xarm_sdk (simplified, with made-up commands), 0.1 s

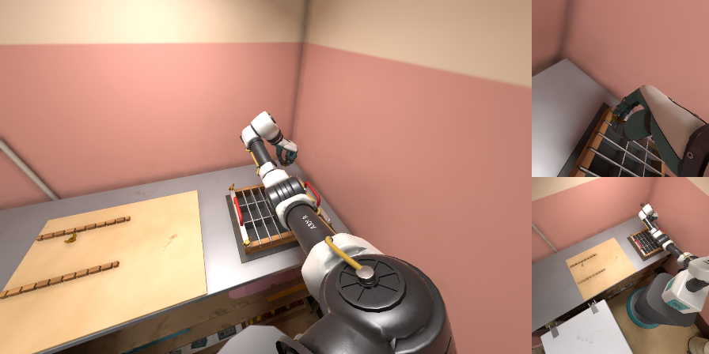R 484 -627 146, -4 2 -100, -40 -92 0, 8, tips 15 34 124, 24 55 126, 6 59 126, -10 43 56, -22 42 51. Base. Head -45 38. Camera 70 -71 629, 53 -56 -64, -71 -70 2
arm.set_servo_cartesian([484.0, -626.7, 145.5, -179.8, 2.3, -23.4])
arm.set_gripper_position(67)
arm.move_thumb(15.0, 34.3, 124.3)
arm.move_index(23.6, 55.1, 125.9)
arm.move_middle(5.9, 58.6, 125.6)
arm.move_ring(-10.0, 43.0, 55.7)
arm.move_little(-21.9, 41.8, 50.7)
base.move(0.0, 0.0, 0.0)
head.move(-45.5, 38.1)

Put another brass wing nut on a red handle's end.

arm.set_servo_cartesian([483.8, -626.2, 145.8, -179.9, 2.4, -23.4])
arm.set_gripper_position(0)
arm.move_thumb(15.1, 45.1, 120.8)
arm.move_index(22.9, 52.3, 125.0)
arm.move_middle(6.0, 50.6, 121.8)
arm.move_ring(-10.1, 42.8, 55.8)
arm.move_little(-21.5, 41.8, 50.8)
base.move(7.1, -18.2, -2.7)
